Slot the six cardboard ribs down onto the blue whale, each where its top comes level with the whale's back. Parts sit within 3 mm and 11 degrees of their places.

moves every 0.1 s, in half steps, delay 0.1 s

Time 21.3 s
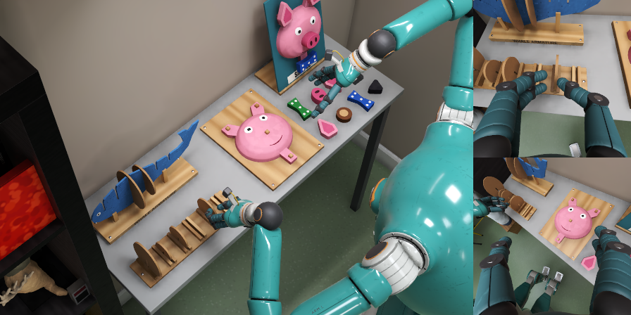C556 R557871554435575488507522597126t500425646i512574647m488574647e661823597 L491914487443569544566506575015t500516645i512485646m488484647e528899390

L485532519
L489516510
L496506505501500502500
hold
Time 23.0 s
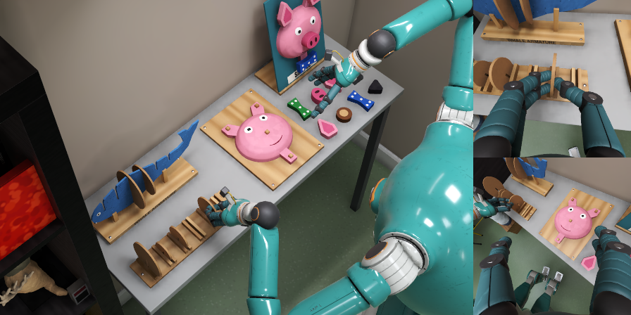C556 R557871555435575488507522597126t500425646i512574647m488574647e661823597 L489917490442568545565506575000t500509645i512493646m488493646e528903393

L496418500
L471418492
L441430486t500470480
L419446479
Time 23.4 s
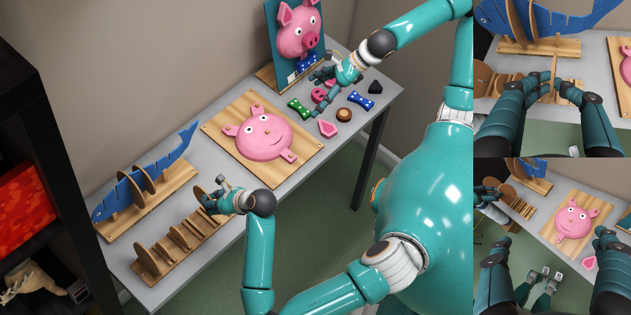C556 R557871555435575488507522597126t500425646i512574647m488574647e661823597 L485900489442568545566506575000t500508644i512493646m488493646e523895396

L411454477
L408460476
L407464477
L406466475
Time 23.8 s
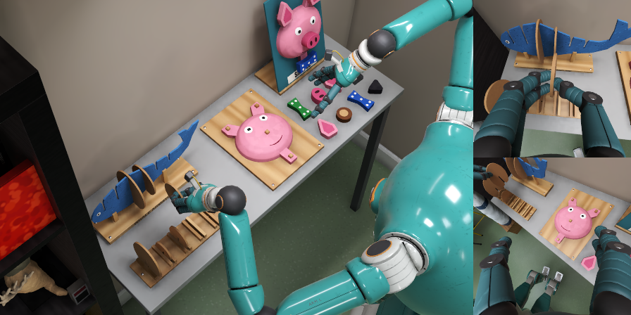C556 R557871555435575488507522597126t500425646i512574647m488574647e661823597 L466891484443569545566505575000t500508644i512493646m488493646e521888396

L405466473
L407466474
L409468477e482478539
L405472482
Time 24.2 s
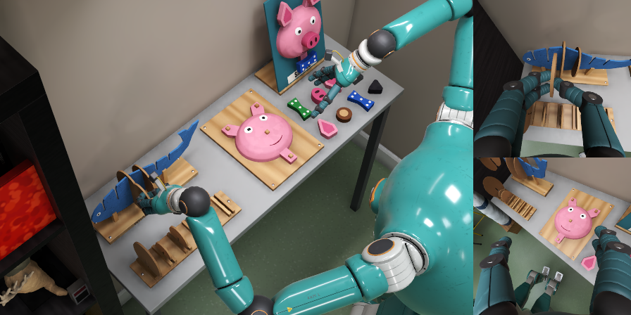C556 R557871554435575488507522597126t500425646i512574647m488574647e661823597 L445883479443569545566505575000t500508644i512493646m488493646e518882400

L401480493
L408494510
L420508524498498501500
L442516528
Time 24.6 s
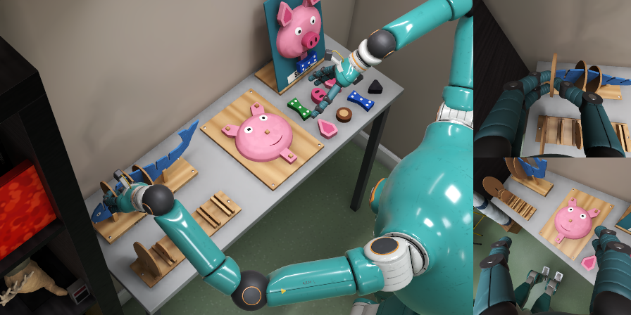C556 R557871554435575488507522597126t500425646i512574647m488574647e661823597 L426880479444569546566504575000t500508644i512493646m488493646e514876413

L466514525
L484510513
hold
hold
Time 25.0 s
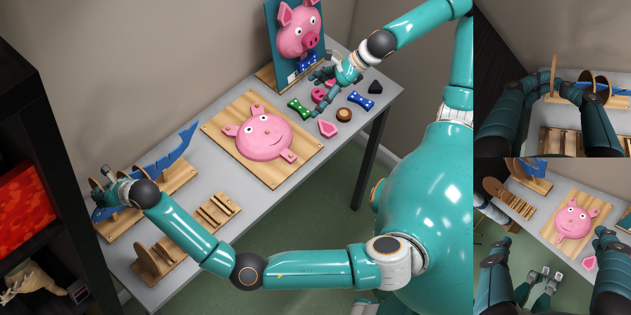C556 R557871555435575488507522597126t500425646i512574647m488574647e661823597 L419883483443569545566505575000t500508644i512493646m488493646e512872423

hold
hold
L500508500501498502500
L500520500502496504500
L500534500
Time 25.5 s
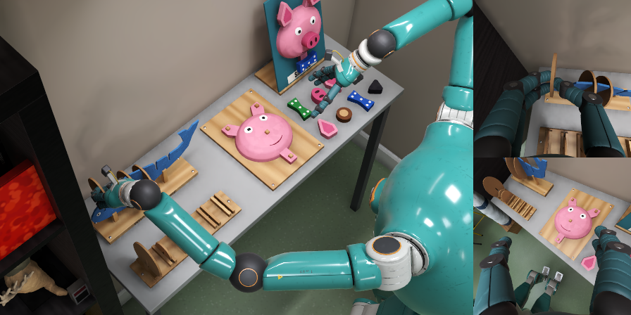C556 R557871555435575488507522597126t500425646i512574647m488574647e661823597 L419884483442568545565506576000t500508644i512493646m488493646e512873423

L500544500
L501552502m500526485
L503554501
L500554500
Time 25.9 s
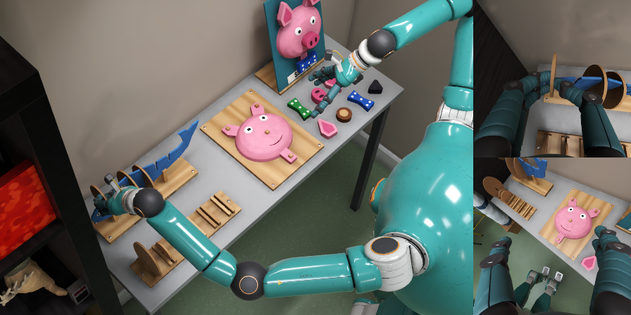C556 R557871555435575488507522597126t500425646i512574647m488574647e661823597 L419894483441568544564506576000t500508644i512493646m488493646e513879420

L500552500
L500546500e506530499
L500540500
L500532500
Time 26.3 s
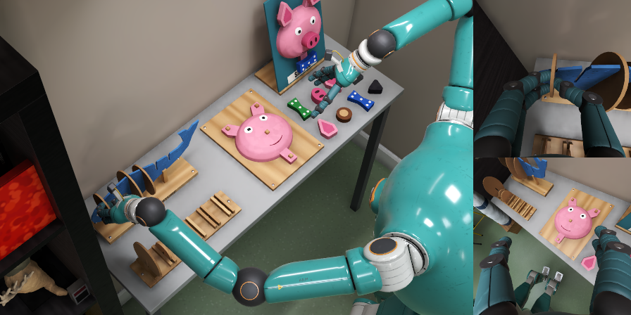C556 R557871555435575488507522597126t500425646i512574647m488574647e661823597 L419904483441568544564506576000t500508644i512493646m488493646e514885419

L500522500
L502512499
L500504500
hold
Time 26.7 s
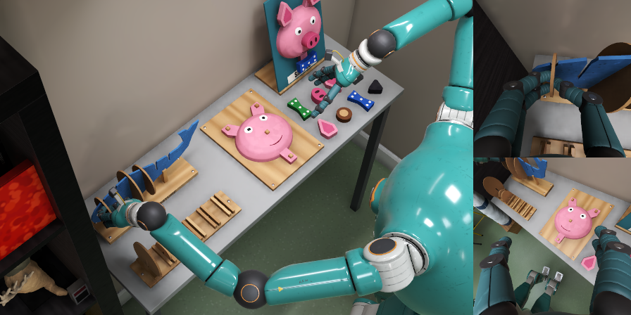C556 R557871554435575488507522597126t500425646i512574647m488574647e661823597 L419908483441567544564506576000t500508644i512493646m488493646e515888419

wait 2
Lt500484491i500513494m500514493
L500502500t500501500i500501500m500501500
Lt500502500i500499500m500499500
Lt500502500i500497500m500497500
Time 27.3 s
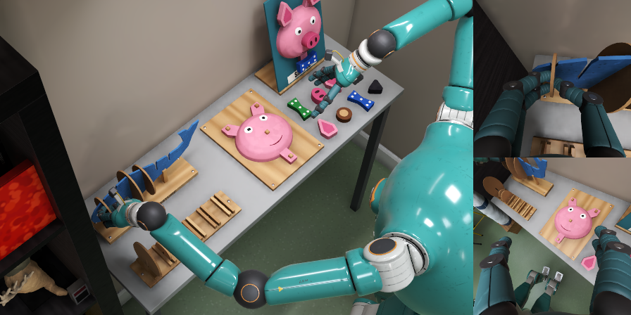C556 R557871554435575488507522597126t500425646i512574647m488574647e661823597 L419908483441567544564506576000t500509645i512492646m488492646e515888419

Lt500503500i500496500m500496500
Lt500505500i500493500m500494500
Lt500506500
Lt500503500i500496500m500496500
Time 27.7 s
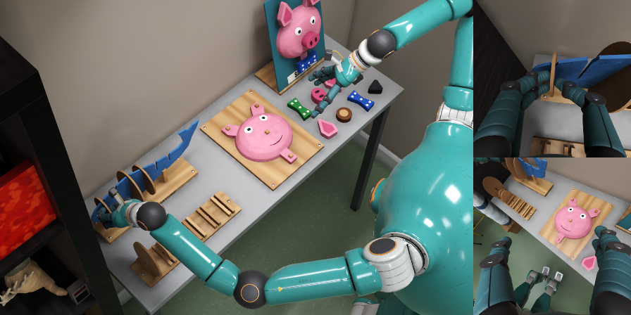C556 R557871555435575488507522597126t500425646i512574647m488574647e661823597 L419909483441568544564506576008t500513645i512488647m488488646e515888419

hold
hold
hold
L500498500t500500501
hold
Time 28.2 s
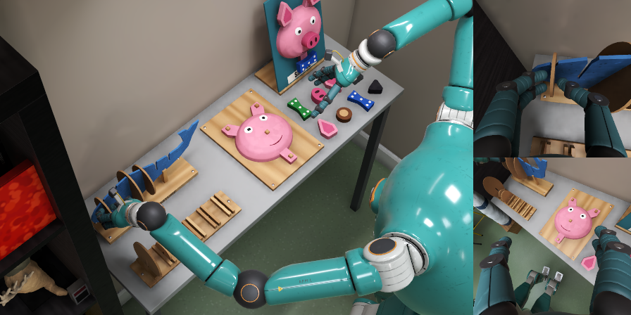C556 R557871555435575488507522597126t500425646i512574647m488574647e661823597 L419908483441568544564506576015t500516645i512485647m488485647e515888419

L500498500
L506490495
L518476484
L533464467499500498500
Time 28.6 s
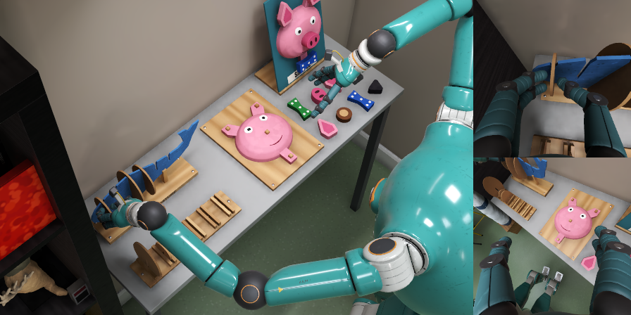C556 R557871555435575488507522597126t500425646i512574647m488574647e661823597 L420907482441568544564506576015t500516646i512485647m488485647e515888418

L548454450498500496500
L562458438495500496500
L571474429495502494500
L573494424496502493500e536500409
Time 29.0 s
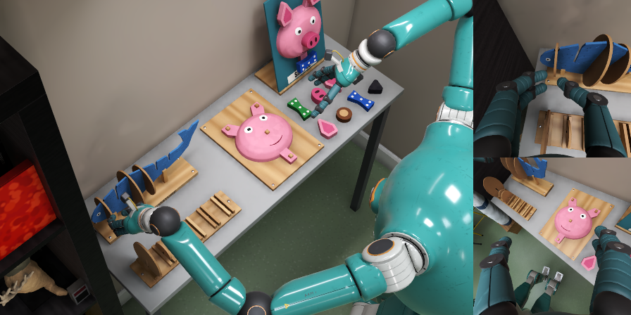C556 R557871555435575488507522597126t500425646i512574647m488574647e661823597 L431898471442570543564507576015t500516646i512485647m488485647e518886404

L572508422496502493500e545504409
L572520422495502494500
L571526424495502496500
L555536442497502495500
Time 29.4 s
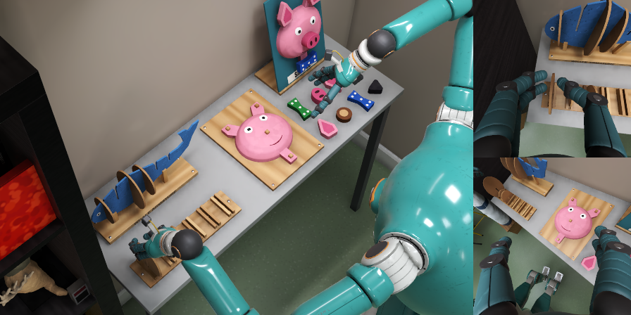C556 R557871555435575488507522597126t500425646i512574647m488574647e661823598 L447900454445573541565507575015t500516646i512484647m488485647e527885384

L526548473496502493500
L499548498
L486540512
L488524511
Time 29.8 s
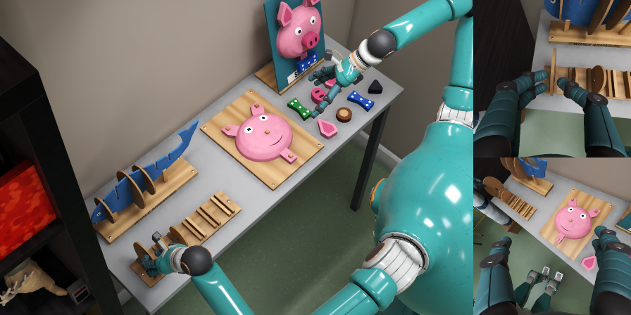C556 R557871555435575488507522597126t500425646i512574647m488574647e661823597 L451909449448576540566506575015t500516646i512484647m488485647e533886375

L494510505
hold
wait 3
L499502503t500494500i500505500m500505500
L499502503497500499500
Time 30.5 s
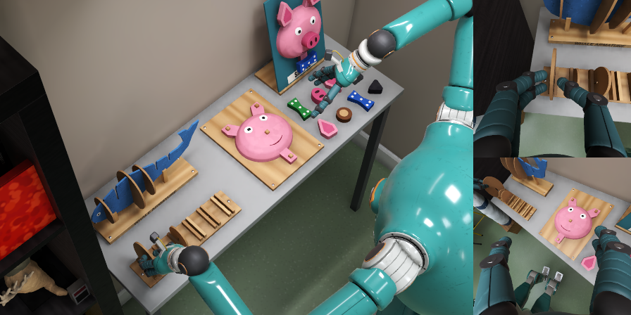C556 R557871555435575488507522597126t500425646i512574647m488574647e661823597 L450911450448576540566506575015t500516646i512484647m488485647e532888377

Lt500494500i500505500m500505500
Lt500494500i500505500m500505500
Lt500494500i500505500m500505500
Lt500499500i500505500m500505500
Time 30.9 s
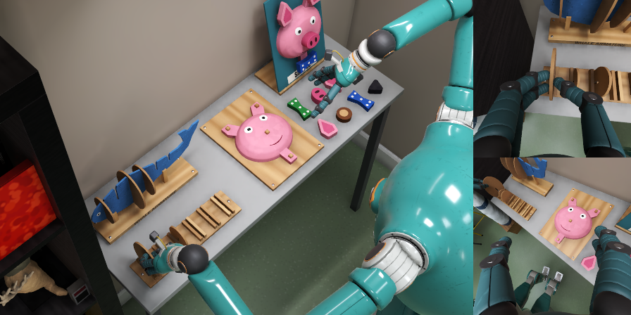C556 R557871555435575488507522597126t500425646i512574647m488574647e661823597 L450912451448576539566507575004t500510646i512489647m488489647e532888378

Lt500487494i500510496m500509496
L500498500t500476485i500519490m500518490
L500482500t500466476i500525485m500525485
L496460502t500468477
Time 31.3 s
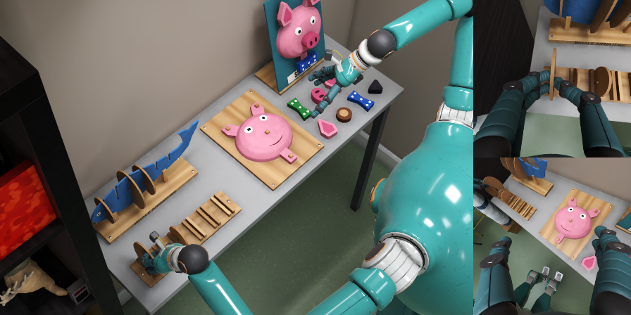C556 R557871555435575488507522597126t500425646i512574647m488574647e661823597 L450912451448576539566507575000t500508646i512492647m488492647e532888378

L488440511t500468478i500525486m500525486
L474430525
L459432542
L450440555
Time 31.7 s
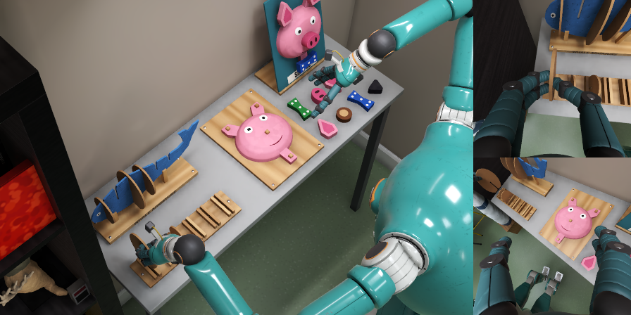C556 R557871554435575488507522597126t500425646i512574647m488574647e661823597 L447900453448576539566507575000t500507645i512492647m488492646e528883382

L452440563
L463434562
L476426562501500502500
L485422562
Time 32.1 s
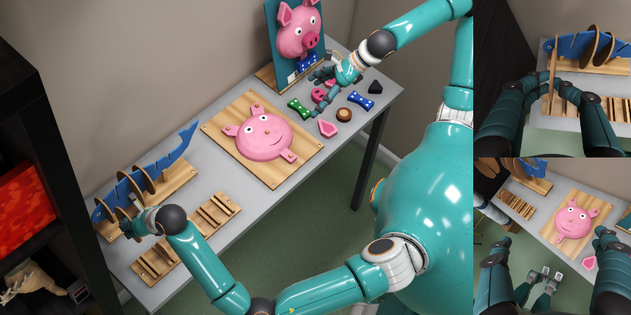C556 R557871555435575488507522597126t500425646i512574647m488574647e661823597 L438887466449577539567506574000t500507645i512492647m488492646e518877399

L489426565
L486434568
L474458570
L463484567501498502500
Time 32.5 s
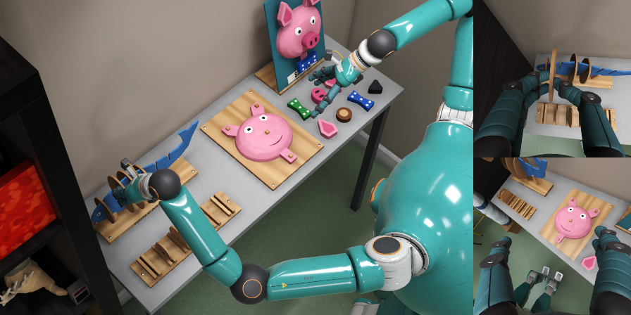C556 R557871554435575488507522597126t500425646i512574647m488574647e661823597 L435871480449576540567506574000t500507645i512492647m488492646e513867416

L463502551
L475508529t500469479i500526485
L486506512
L496504505
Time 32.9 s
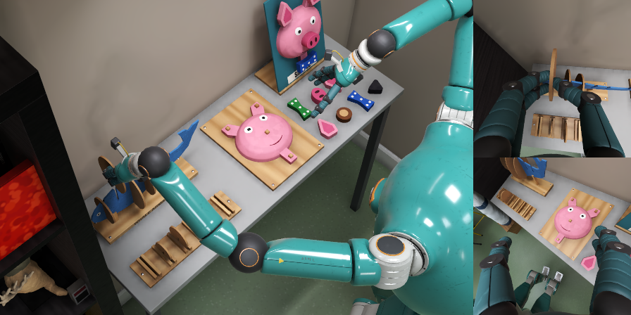C556 R557871555435575488507522597126t500425646i512574647m488574647e661823597 L428870491449576540566506575000t500507645i512492647m488492646e512861430

hold
hold
hold
L500510500501500502500
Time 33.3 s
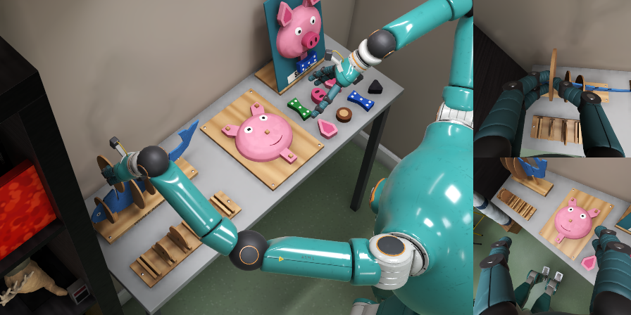C556 R557871555435575488507522597126t500425646i512574647m488574647e661823597 L427870491448576540566506575000t500507645i512492646m488492646e512861431

L501520502
L501536502501498502500e499534489
L501546502
L501560502500500500500
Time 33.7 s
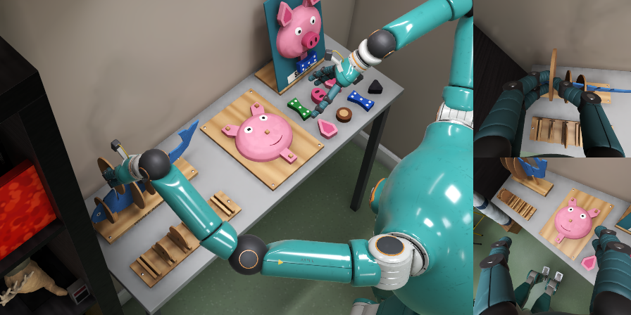C556 R557871555435575488507522597126t500425646i512574647m488574647e661823597 L427874492447575540565506575000t500507645i512492646m488492646e512865429

L500562500
L502560499
L502552499
L500554500
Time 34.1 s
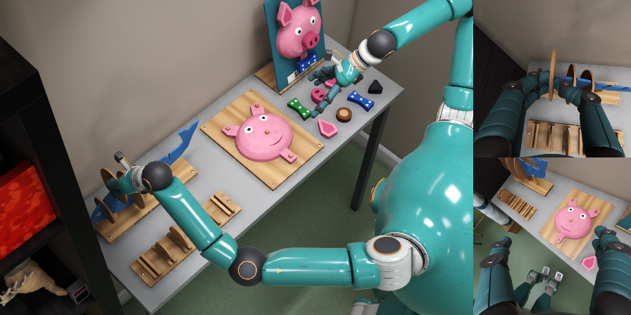C556 R557871555435575488507522597126t500425646i512574647m488574647e661823597 L427887492447575539565507575000t500507645i512492646m488492646e512873426

L500558500
L501554502
L501546502
L501536502
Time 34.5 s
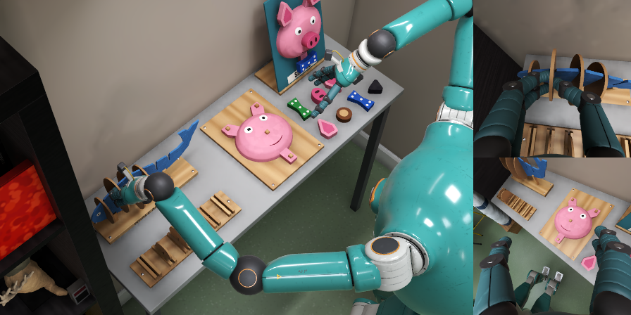C556 R557871554435575488507522597126t500425646i512574647m488574647e661823597 L427899492447575539565507575000t500507645i512492647m488492646e513880424

L501526502
L501514502
hold
L500504500
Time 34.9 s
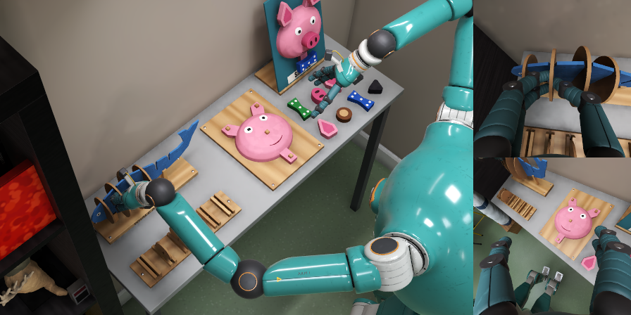C556 R557871554435575488507522597126t500425646i512574647m488574647e661823597 L427904492447575540565507576000t500507645i512492647m488492646e513883423

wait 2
L500502500t500483492i500514494m500514494
Lt500501500i500501500m500501500
Lt500501500i500499500m500499500
L500502500t500502500i500498500m500497500
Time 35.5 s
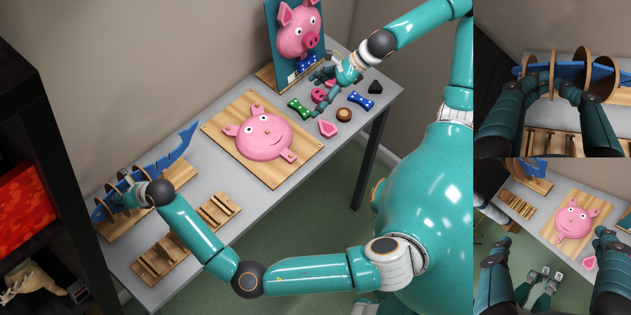C556 R557871554435575488507522597126t500425646i512574647m488574647e661823597 L427904492447575540565507575001t500509646i512491647m488491647e513883423

L499500498t500503499i500497499m500496499
L501496497t500505500i500496500m500495500
L508482489t500506500i500496500e502502490
L521470480t500504500i500498500m500498500
